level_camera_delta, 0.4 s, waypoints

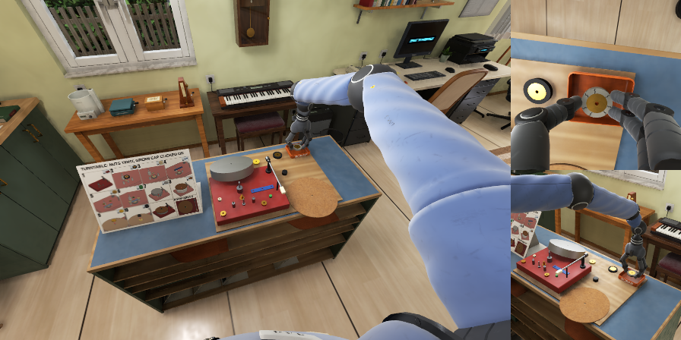R 241 764 927, 0 100 0, 94 0 33, 45, tips 0 -34 176, 15 34 178, -15 32 178. Base. Head -7 46. Camera 1680, 0 72 69, 100 0 0

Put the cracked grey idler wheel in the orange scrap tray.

R501510500500500500485t500510497i500491498m500492498 B500500500
